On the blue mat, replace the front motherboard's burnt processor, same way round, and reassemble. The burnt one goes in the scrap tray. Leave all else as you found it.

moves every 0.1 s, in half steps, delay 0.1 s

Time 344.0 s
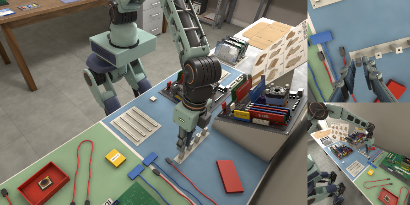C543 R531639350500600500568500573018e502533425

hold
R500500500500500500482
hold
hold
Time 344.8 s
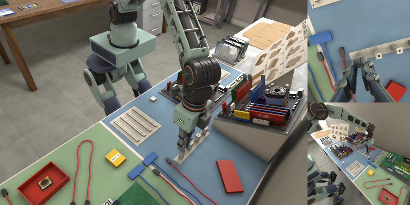C543 R531640350500600500568500573010e502533425

hold
R500482500
R500462500500498500500
R500438500500488500500
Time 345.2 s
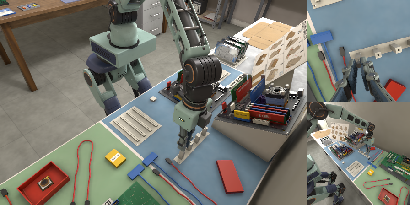C543 R531637350500600500568500573010e502532425

R502422504500472500500
R510414523500444500500
R522422544499418502500
R533448566499402502500
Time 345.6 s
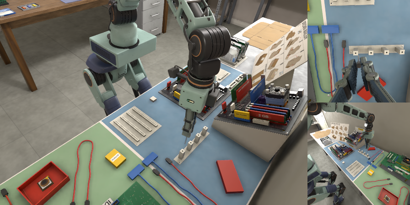C543 R533620353500600500542500591010e499526429

R542474583502394501500
R546490591502390501500
R548498592500390500500
R545500592500390500500
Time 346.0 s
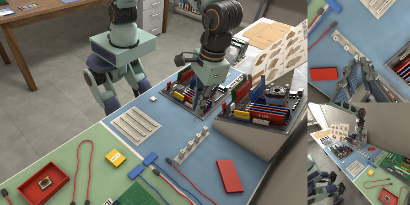C543 R542615371500600500464500593010e495516439

R547500594502388501500
R546500591502392501500
R546502591502392501500
R546500591500390500500
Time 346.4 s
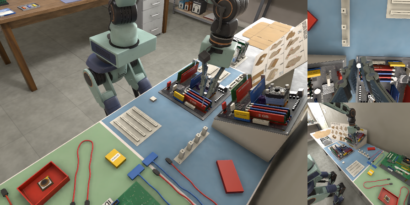C543 R552615392500600500406500535010e493511447

R546500591500390500500
R546500591502390501500
R546502591502392501500
R543508586503404500500
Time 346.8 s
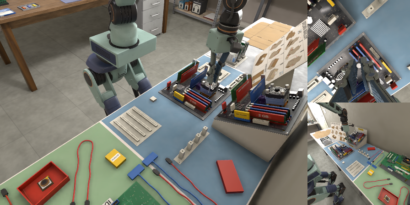C543 R563615412499600500411499454010e493508451

R538516575501422498500
R525526547501452498500
R512530524500476500500
R505522506
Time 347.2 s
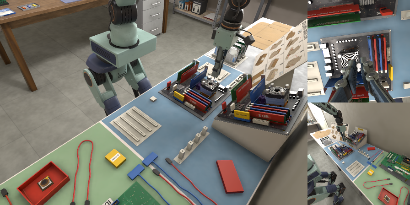C543 R569619425500600500444500417010e495509452

R502508501501498498500
hold
R498498499
hold
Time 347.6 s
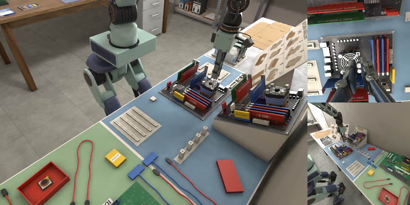C543 R570621425501600500446500416010e495509451

R503500500
R504502498
R504504498
R504506498
R503506500
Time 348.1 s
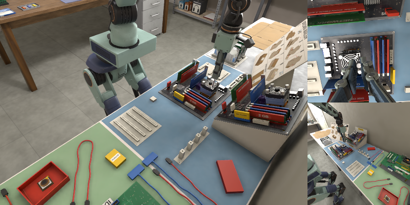C543 R570621425500600500446500416010e496510450

R500508500
R500510500
R500510500
R500506500
